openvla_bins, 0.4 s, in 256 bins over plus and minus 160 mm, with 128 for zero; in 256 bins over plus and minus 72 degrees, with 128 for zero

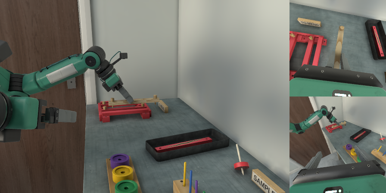R -198 37 511, 22 12 97, 98 1 -22, 110. L -60 9 1032, 61 74 30, 17 25 -95, 19. Base. Camera 386, -2 -97 -26

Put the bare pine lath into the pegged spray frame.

128 128 128 128 128 128 255 102 110 200 128 126 127 0 128 128 128
